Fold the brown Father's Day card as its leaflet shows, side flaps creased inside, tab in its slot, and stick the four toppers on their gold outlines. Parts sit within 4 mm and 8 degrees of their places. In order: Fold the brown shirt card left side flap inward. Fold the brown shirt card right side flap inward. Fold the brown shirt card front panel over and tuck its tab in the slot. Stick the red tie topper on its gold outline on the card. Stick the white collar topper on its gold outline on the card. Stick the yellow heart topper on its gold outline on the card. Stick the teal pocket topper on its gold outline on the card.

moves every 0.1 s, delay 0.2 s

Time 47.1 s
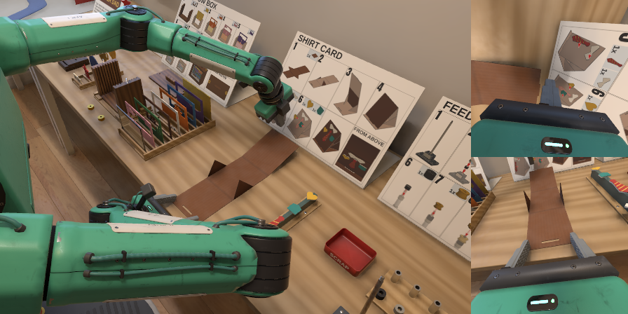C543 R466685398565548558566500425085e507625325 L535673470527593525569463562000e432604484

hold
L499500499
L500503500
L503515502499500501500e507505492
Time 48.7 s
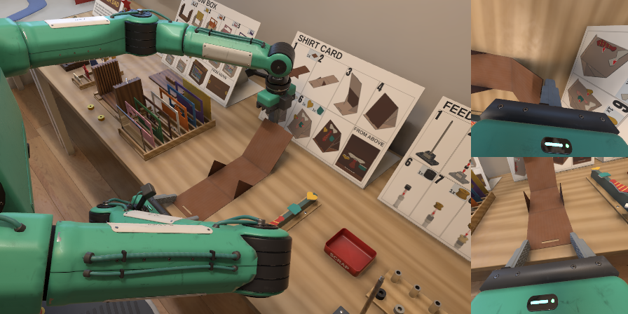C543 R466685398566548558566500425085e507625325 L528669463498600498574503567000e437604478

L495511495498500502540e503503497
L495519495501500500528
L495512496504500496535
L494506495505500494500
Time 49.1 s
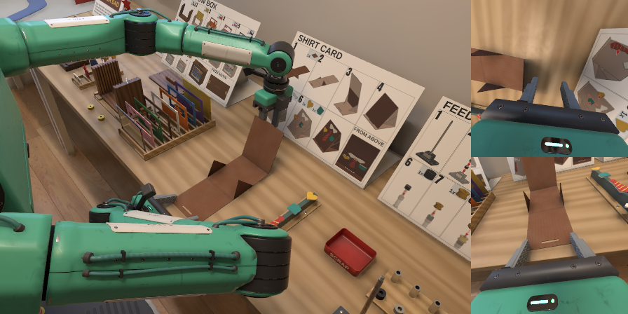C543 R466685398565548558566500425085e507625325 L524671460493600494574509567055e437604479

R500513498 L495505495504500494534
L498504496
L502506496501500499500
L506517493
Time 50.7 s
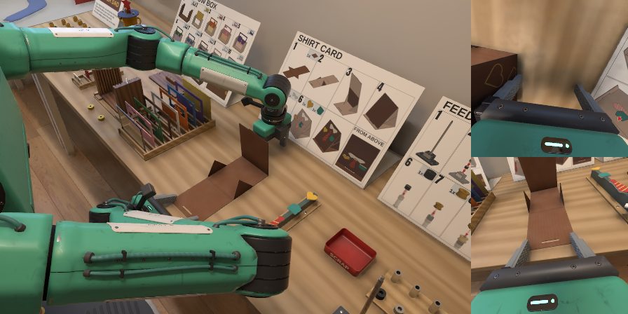C543 R466685398566548558566500425085e507625325 L526686452500600500574500567110e437613475

L495476495e500486506
L493472493
L490470490
L487469487
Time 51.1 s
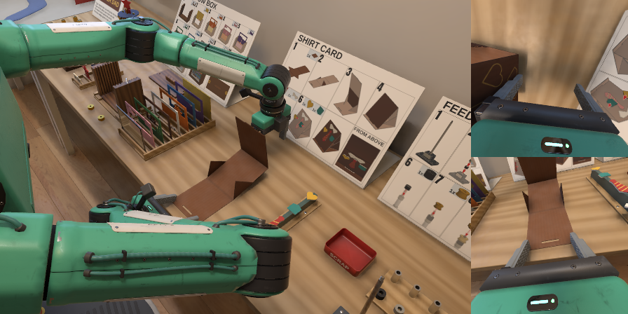C543 R466685398566548558566500425085e507625325 L524676451500600501574499567109e436607479

L486471481
L484474475499500501481
L478481469496500505500
L471487468492499509467e498500502
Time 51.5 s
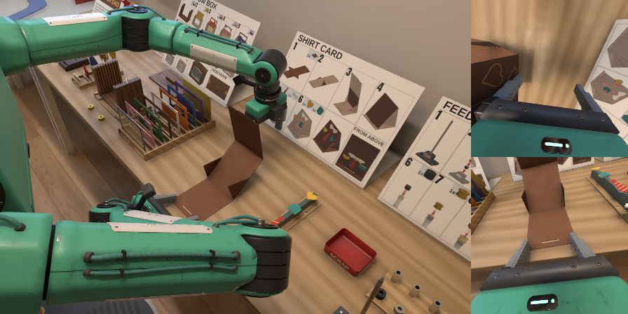C543 R466685398566548558566500425085e507625325 L518663444500600500574500567099e434602482

L465493466489499512500e496504503
L464496466489500512473e496508502
L463502465489500512500e496513501
L464505466489500512500
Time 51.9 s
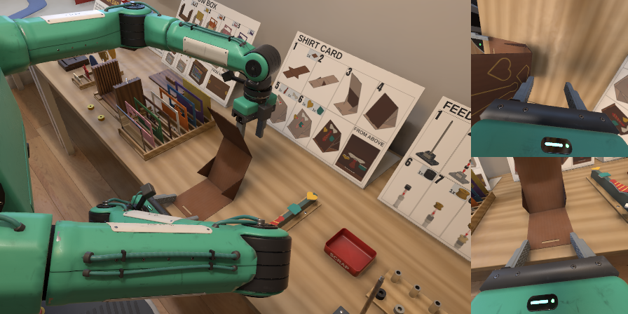C543 R466685398566548558566500425085e507625325 L507658433488599489573516566053e433601483

L469510470490500511500
L476513476492499510500
L485506484495499505500
L490496488
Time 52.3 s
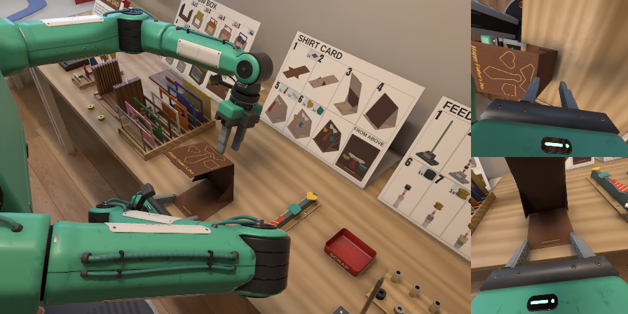C543 R466685398566548558566500425085e507625325 L494656421471592474569539562042e431606484

L487492485
L482493482503500497510
L487500488506500493500
L496506497509500490505
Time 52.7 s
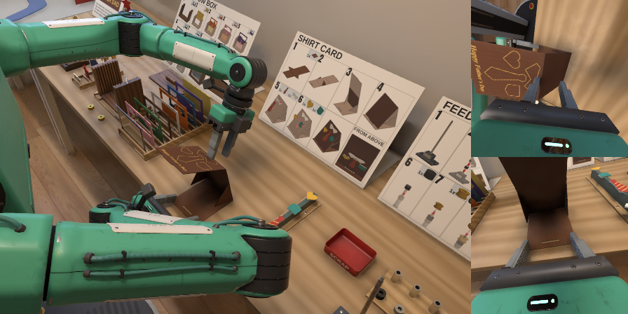C543 R466685398566548558566500425085e507625325 L488655414469591472567542561044e430608484

L501509501512500487500e499492503
L502511502512500487494e500492502
L501510501510500488500e501495500
L500509499509500491494e501498500
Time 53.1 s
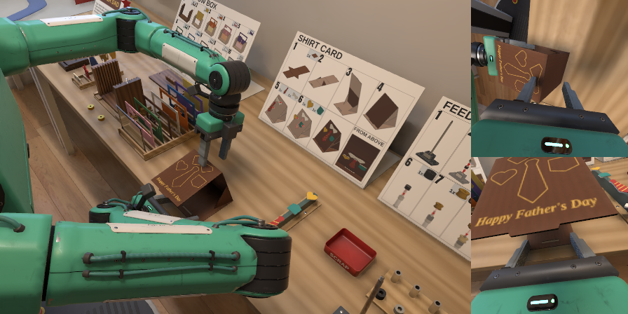C543 R466685398566548558566500425085e507625325 L486657413484598485572522565054e429606486

L498508498508500492500e502497499
L498508498507500492500
L497512498
L497516497
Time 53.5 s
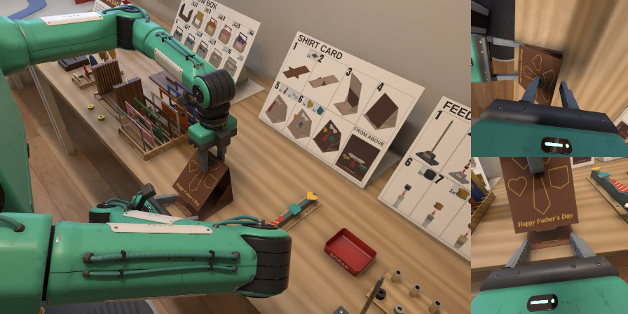C543 R466685398565548558566500425085e507625325 L486661412498600499574502567044e429604486

L497515497
L497512497
L495508496
L494506494
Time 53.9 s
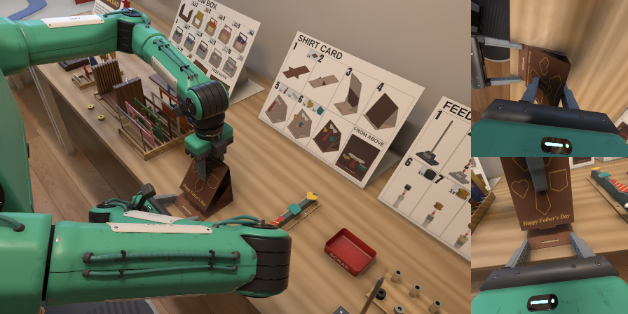C543 R466685398565548558566500425085e507625325 L484666412500600500574500567044e429606486

hold
L498501498
hold
hold
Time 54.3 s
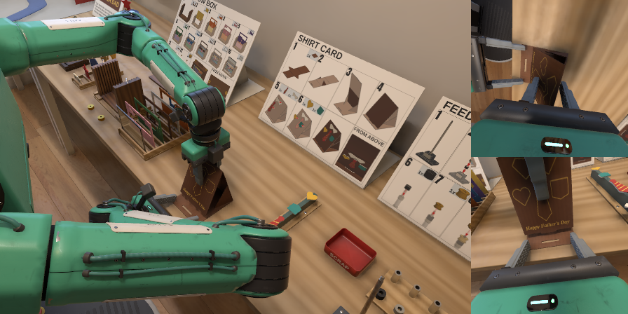C543 R466685398566548558566500425085e507625325 L483668410500600500574500567044e429608485

L497499497
L494497495
L493496494
L494496495
L496499496
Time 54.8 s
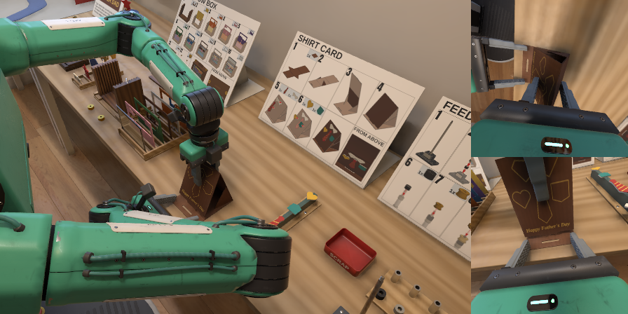C543 R466685398565548558566500425085e507625325 L481668409500600500574500567044e429608485

L498501497
L499503498
L499504499
hold
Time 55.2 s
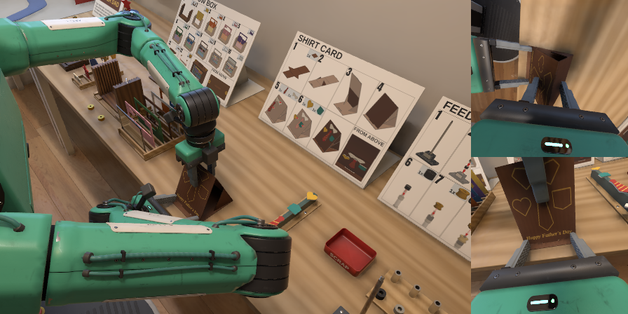C543 R466685398566548558566500425085e507625325 L480667407500600500574500567044e429608485

L499503499500500500500
hold
hold
L499503500
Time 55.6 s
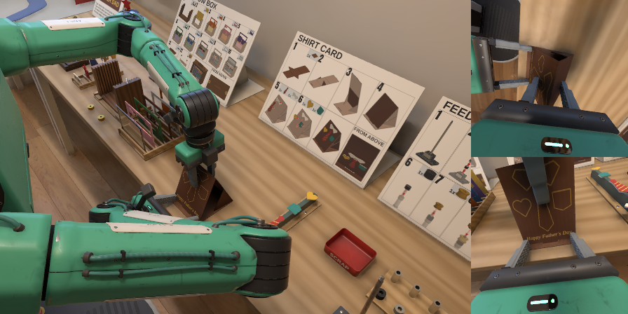C543 R466685398566548558566500425085e507625325 L480668407500600500574499567045e429608485

L499504500
hold
hold
L499505499
hold
hold
L501502501
L503499503
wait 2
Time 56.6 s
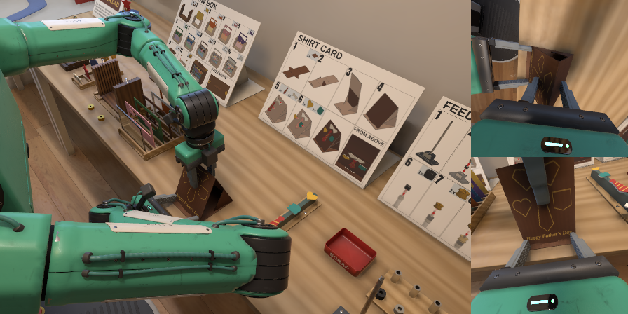C543 R466685398566548558566500425085e507625325 L480668407500600500574500567045e429608485

L501500501
L500500500
hold
hold
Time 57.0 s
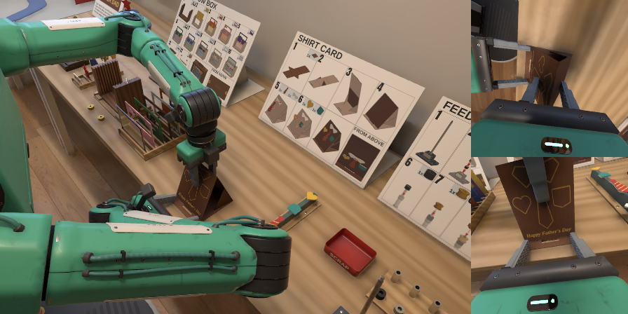C543 R466685398566548558566500425085e507625325 L481668408500600500574500567044e429608485

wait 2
L498500499
L497501499
L497502499
L497503499
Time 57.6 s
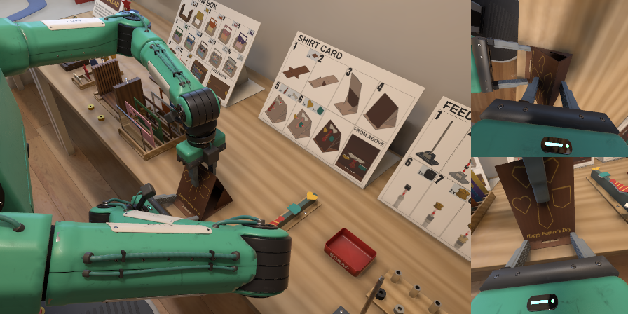C543 R466685398565548558566500425085e507625325 L480668408500600500574500567044e429608485

hold
hold
R501505499 L498500499500500501521
R500497497 L499496499500500501525
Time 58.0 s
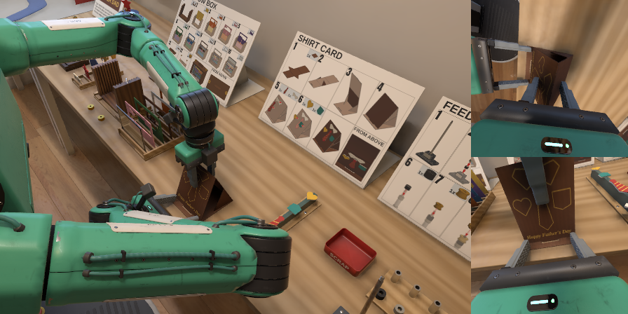C543 R466685398565548558566500425085e507625325 L480668408501600500574499567045e429609485

R494488491498501503500 L501480500
R488480484499502504500 L502464502500502500500
R496479477501506509500 L503465504500506500500
R509480474502511515504 L505476505500512500500
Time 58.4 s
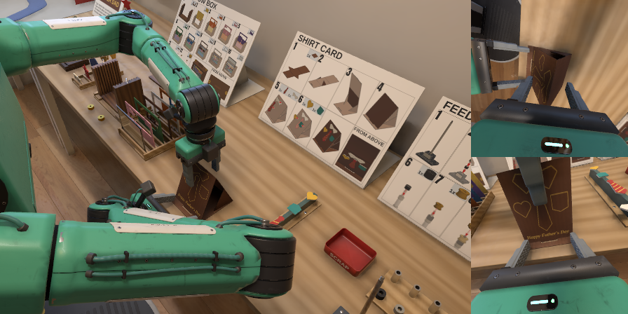C543 R464681394564552556565501424085e508624323 L480661408500600500575500566070e429605486

R520483471503514520500 L509486507500520500500
R525484471504516521500 L512491509500526500500
R525485473504516521500 L512495510500529500500
R524485475503516521503 L511498510500531500500
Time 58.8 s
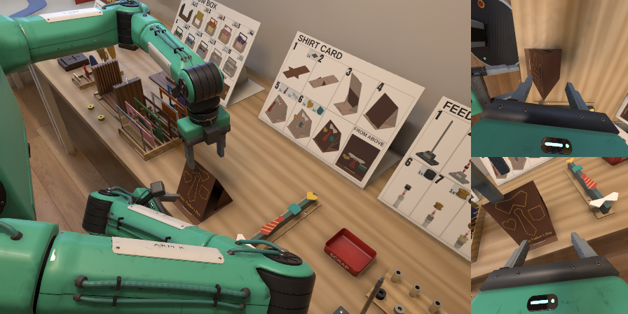C543 R470674385559565548551517415089e511621310 L483653411500600500587500549070e430601487

R525487480502517520500e502478452 L509502509500531500500e501495502
R527489485501518519500e501479462 L507505507500529500500
R530492491500520518500e500483472 L505507506500528500500
R531494496499521518500 L503509504500527500500
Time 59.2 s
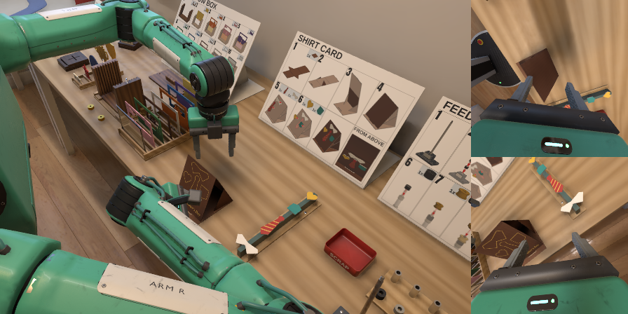C543 R480669375548579537521531407092e513613286 L488653415500600500600500507070e429598487

R532496502498522517500 L501512502500527500500
R532498505497523517500 L499515500500527500500
R532499507496523516500 L498516499500527499500
R532499508496523516500 L497516499500527499500
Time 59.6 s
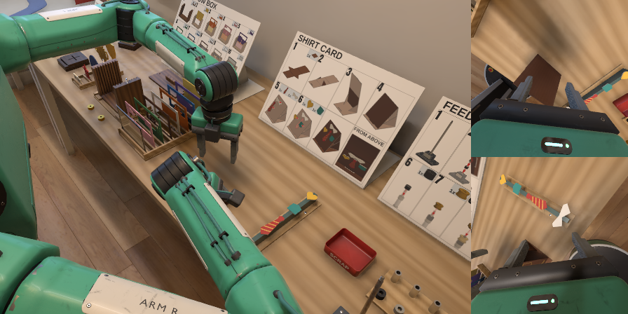C543 R494667374535591522484529406092e513607278 L489658416499600500594501467070e429599487

R531499508496523515500 L497514498500525500500
R532499507496523515500 L496512498500521500500
R532500507496523515500 L495510496500515500500
R531502507496522515500 L493507494500509500500
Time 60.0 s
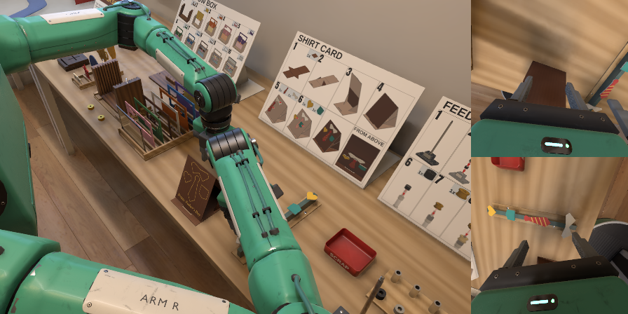C543 R510667378515599505443512418092e515606283 L488665415500600500573500432070e429602487

R523509505497516511500 L491505492500505500500
R513515503498509506500 L491503493e501500499
R504512501499504502500 L494501496
hold
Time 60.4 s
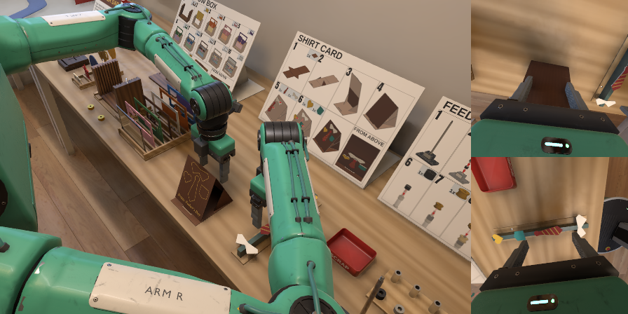C543 R520670380499600498425498433092e515608288 L486668413499600500567501425070e429603486

R499500500
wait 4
L498499500
hold
hold
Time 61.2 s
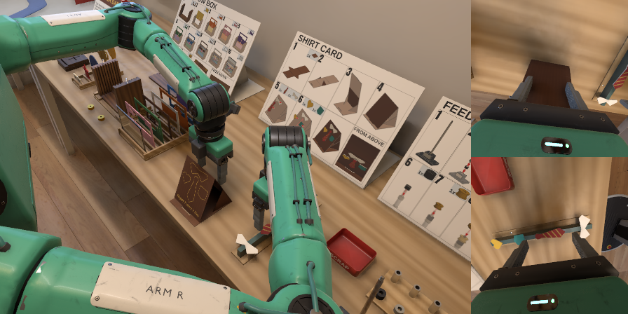C543 R520672381498600498424497435092e515609289 L485668412500600500567501426070e429602486

hold
R497514500502500499500
R495527500e497512499
R496525500502501499500e497511499
R498513501e499505503
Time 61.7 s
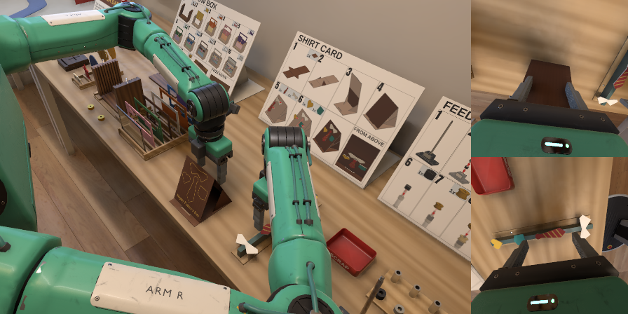C543 R520676381499600499424499435092e514612288 L485668413500600500567501426070e429603486

R499505500e499503502
hold
hold
hold
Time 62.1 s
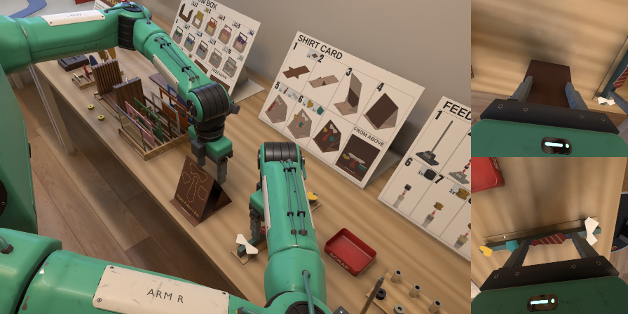C543 R519681381499600500423500436092e514613288 L485667412500600500567501426070e429602486

R499501500500500500482
hold
hold
hold
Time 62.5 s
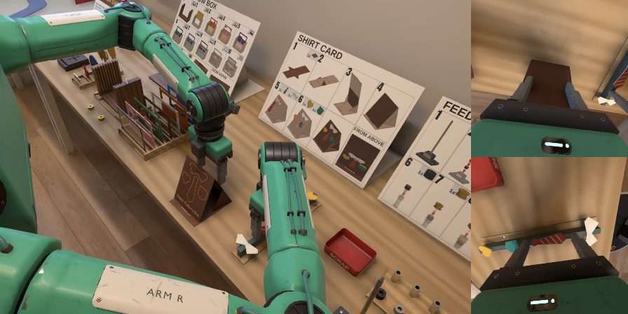C543 R519681381499600500424499436078e514613289 L485668412500600500567501426070e429602486

R498493499
R498479499501500499500
R492469498504500495500
R481471495508499490500
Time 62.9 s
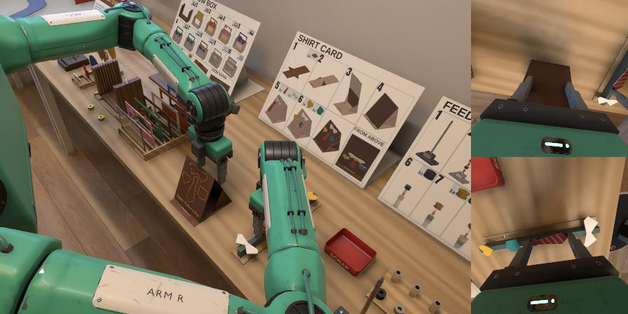C543 R519679381499600500424499436075e514613289 L485668412500600500567501426070e429602486

R471478492513499485500
R464481490516499481500 L499499499
R460486489518499479500
R460490489519499478500
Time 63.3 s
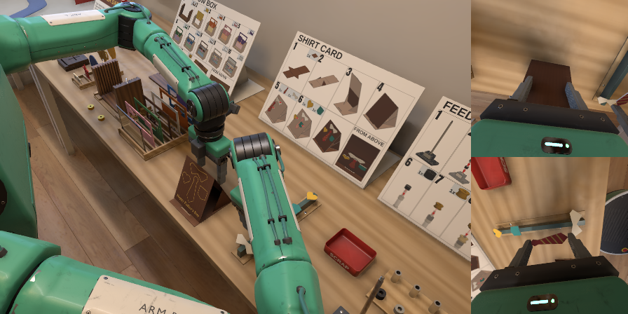C543 R511668378516598514426521436075e513610280 L485668412500600500567501426070e429602486

R460495491519499478500
R462498494519499478500
R465501501517499480500
R467503509514499483500
